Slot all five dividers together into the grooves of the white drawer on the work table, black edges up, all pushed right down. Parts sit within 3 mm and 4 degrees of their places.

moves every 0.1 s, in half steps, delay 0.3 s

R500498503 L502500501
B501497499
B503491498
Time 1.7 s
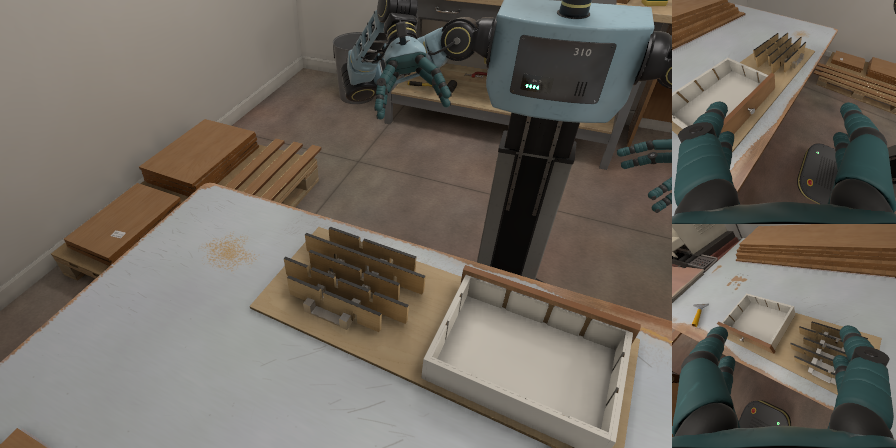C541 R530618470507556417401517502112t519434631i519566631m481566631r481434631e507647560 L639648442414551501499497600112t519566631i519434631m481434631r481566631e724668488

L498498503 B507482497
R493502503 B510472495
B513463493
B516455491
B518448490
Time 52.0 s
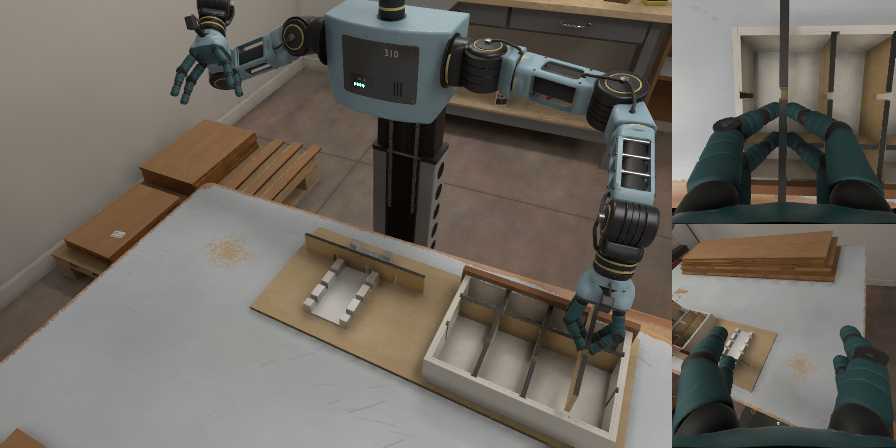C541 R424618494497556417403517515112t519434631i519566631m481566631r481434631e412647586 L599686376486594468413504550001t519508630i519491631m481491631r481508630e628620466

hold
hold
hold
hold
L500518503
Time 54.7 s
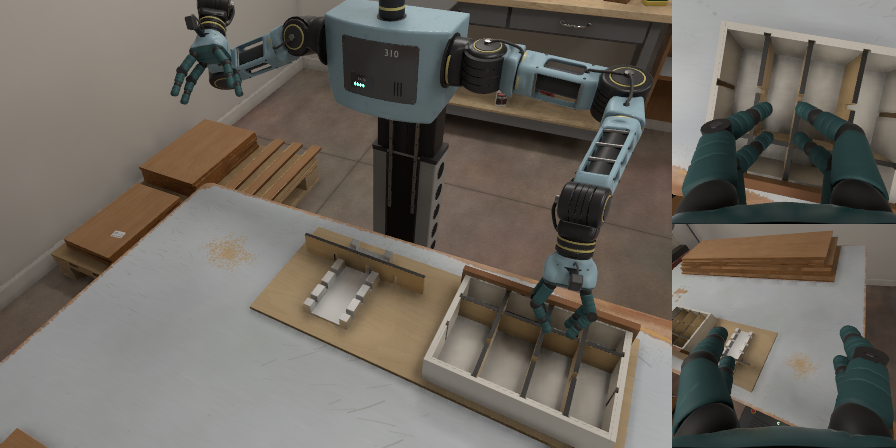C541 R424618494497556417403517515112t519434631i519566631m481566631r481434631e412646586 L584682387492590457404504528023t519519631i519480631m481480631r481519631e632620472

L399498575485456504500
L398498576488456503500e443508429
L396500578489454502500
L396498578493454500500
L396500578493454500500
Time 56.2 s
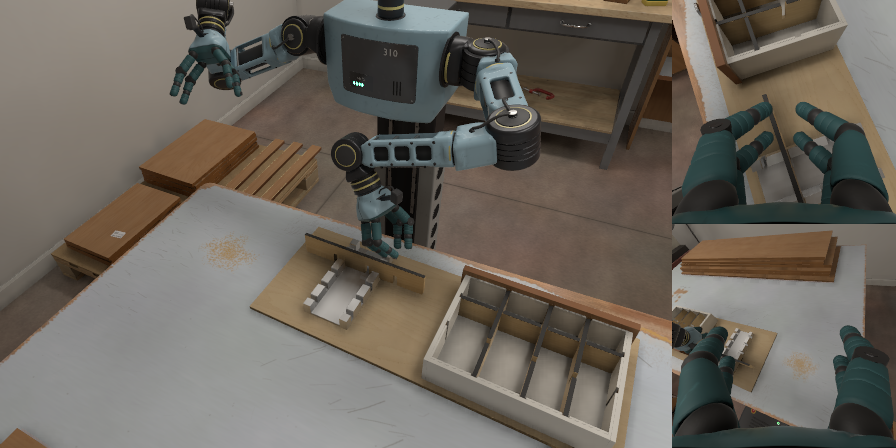C541 R423618494497556417403517515112t519434631i519566631m481566631r481434631e412647586 L516682438540582460428501430023t519519631i519480631m481480631r481519631e566620441

L440546545504472508500e418486535
L467548525503484507500
L489534509
hold
hold
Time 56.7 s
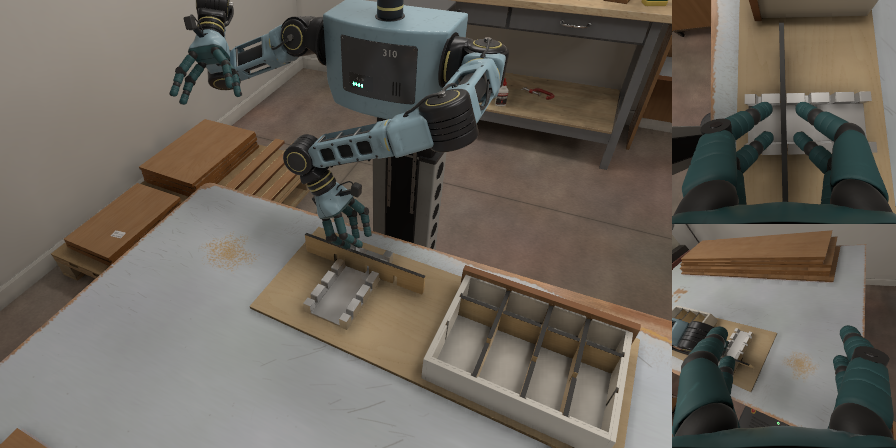C541 R423618495497556417403517515112t519434631i519566631m481566631r481434631e412646586 L499689450547584473449501414023t519519631i519480631m481480631r481519631e545615448

hold
hold
L502500501
hold
L504500501
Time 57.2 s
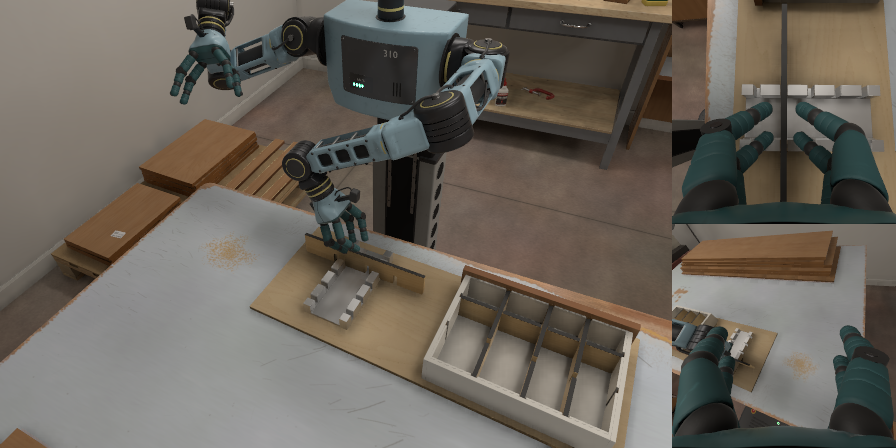C541 R423618494497556417403517515112t519434631i519566631m481566631r481434631e412647586 L499692451545585474450500413023t519519631i519480631m481480631r481519631e543616449

L506500499
hold
hold
hold
L502524501t500495500i500505500m500505500r500496500
L502546501500498500500
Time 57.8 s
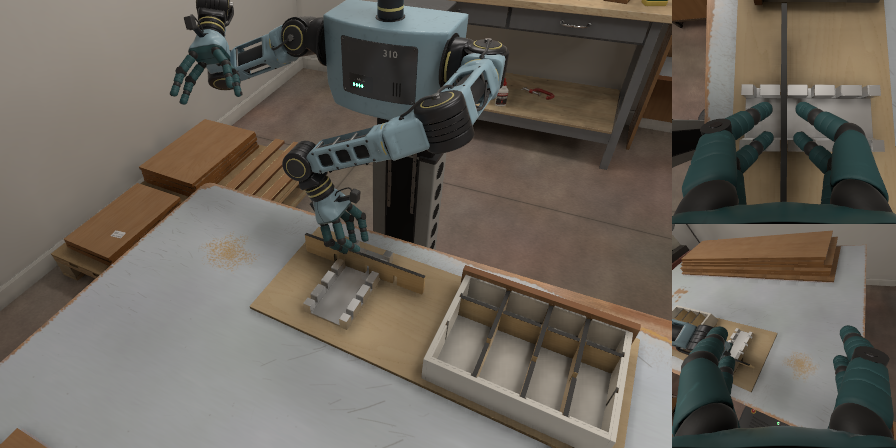C541 R423618494497556417403517515112t519434631i519566631m481566631r481434631e412646586 L499692450545585474450500414023t519519631i519480631m481480631r481519631e543616449

L503554502t500495500i500505500m500505500
L503544502t500495500i500505500m500505500r500496500
L503528502t500495500i500505500m500505500r500496500
Lt500495500i500505500m500505500r500496500
Lt500495500i500505500m500505500r500496500
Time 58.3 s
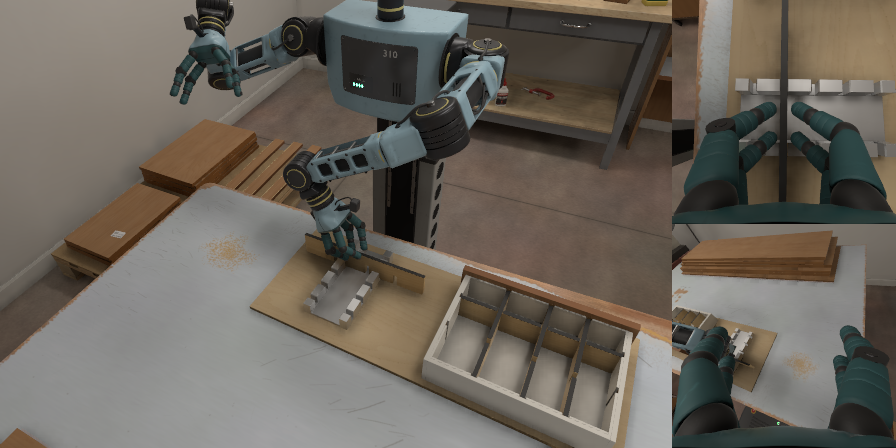C541 R423618494497556417403517515112t519434631i519566631m481566631r481434631e412646586 L499701451546585474451500413012t519514631i519486631m481486631r481515631e541621450

Lt500499500i500503500m500503500r500496501
L503500500i500500499m500500499r500496500
Lt500493497i500510496m500509496r500493497
Lt500483491i500524487m500524487r500479488
Lt500475485i500536476m500536476r500467477
